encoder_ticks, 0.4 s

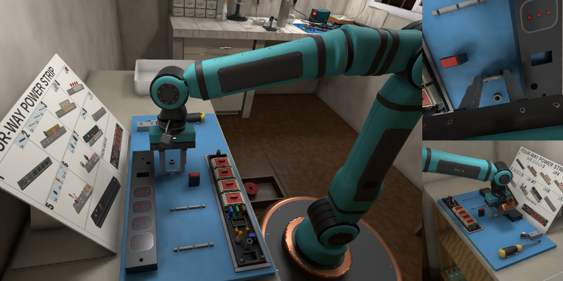R joints 4 -2 109 8 74 77, 621 -5 34, -2 14 -99, 99 12 0, 40. Camera 601 490 514, -12 -78 -61, -99 9 9
2091,2025,3290,2144,2893,2926,40

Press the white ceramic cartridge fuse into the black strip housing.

2089,2025,3291,2139,2891,2929,18
